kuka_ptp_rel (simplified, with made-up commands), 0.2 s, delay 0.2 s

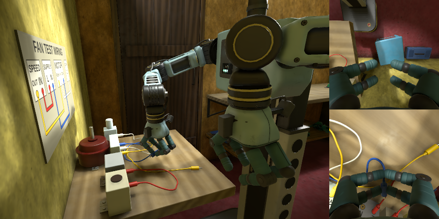R joints 70 18 -91 93 -107 86 133, 414 -15 45, -5 -3 -100, -55 84 0, 0, tips 19 -5 107, 19 6 108, -19 11 107, -19 -11 108. L joints 70 84 -71 126 -89 93 131, 360 328 173, -7 0 -100, 0 100 0, 22, tips 19 19 109, 19 -19 109, -19 -19 109, -19 20 109. Torso joints 712. Base. Camera 575 539 376, -31 -91 -27, -94 33 -2

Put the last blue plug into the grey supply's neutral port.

R: PTP_REL {A1 -0.65, A2 -2.51, A3 0.81, A4 -7.12, A5 -0.47, A6 -1.37, A7 3.26}
L: PTP_REL {A1 0.01, A2 0.01, A3 0.01, A4 0.06, A5 0.00, A6 0.02, A7 0.05}
L: GRIP(22.1)
